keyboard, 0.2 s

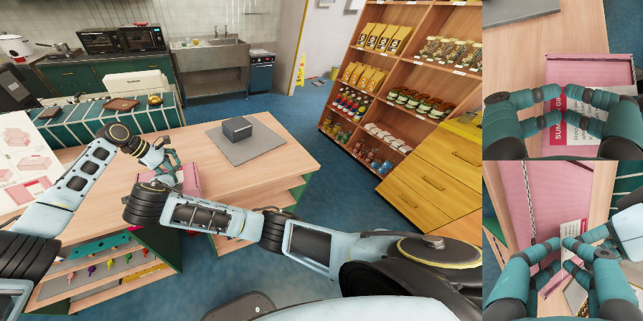R -234 433 318, -22 68 70, -20 -73 65, 0, tips 19 -8 130, 19 7 131, -19 8 131, -19 -8 131. L -235 450 406, 54 82 18, 30 1 -95, 2, tips 19 9 109, 19 -9 109, -19 -8 108, -19 9 108. Base. Head -20 45. Camera 1386, 0 71 71, 100 0 0

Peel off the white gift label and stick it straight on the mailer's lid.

R> r3 s1 z5 thumb 0 -4 0 index 0 4 0 middle 0 4 0 ring 0 -4 0
